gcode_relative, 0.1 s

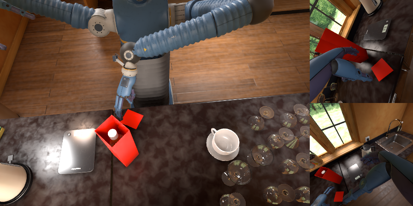R 490 -407 530, 42 61 -67, 63 -73 -26, 116, tips 15 -27 139, 23 111 142, 6 111 142, -11 111 137. L 571 -88 166, 2 12 -99, -87 49 4, 107, tips 15 -17 148, 25 -136 132, 6 -142 138, -9 -24 71. Camera 1055 21 956, -50 0 -87, 8 100 -4

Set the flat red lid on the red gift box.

T2 G91 G1 X-0.8 Y0.1 Z-22.2 A0.0 B0.0 C0.0 S111.1
T2 M100 (thumb) -0.6 5.2 -0.7
